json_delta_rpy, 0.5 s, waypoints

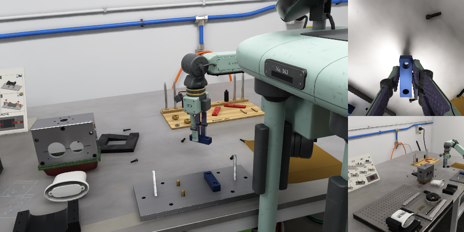R 474 197 71, 1 -1 -100, 64 -77 1, 22. Base. Camera -477 496 516, 91 -21 -35, -25 -97 -6

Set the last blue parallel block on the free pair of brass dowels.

{"arm": {"position": {"x": -172.1, "y": 101.0, "z": 6.8}, "rotation": {"roll": 0.4, "pitch": 0.4, "yaw": -33.1}, "grip": 0.10}}
